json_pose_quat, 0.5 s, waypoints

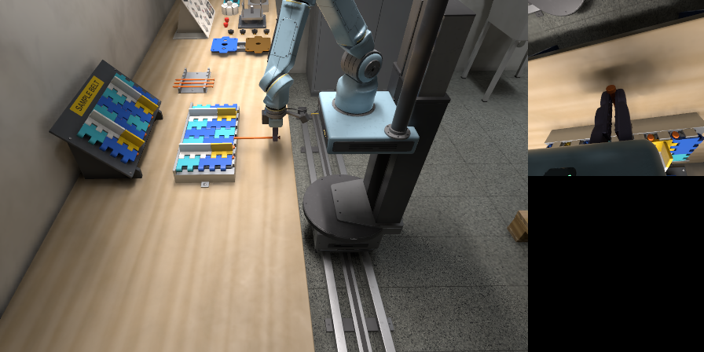R 375 268 50, 0 0 -100, -1 100 0, 6. Base. Camera 407 1194 738, 1 -73 -68, -100 0 -1
{"arm": {"position": [0.375, 0.268, 0.050], "rotation": [0.000, -0.007, 1.000, 0.002], "gripper": 0.006}, "base": [0.000, 0.000, 0.000]}

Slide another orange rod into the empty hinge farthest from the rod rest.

{"arm": {"position": [0.438, 0.269, 0.050], "rotation": [0.001, -0.007, 1.000, 0.001], "gripper": 0.000}}
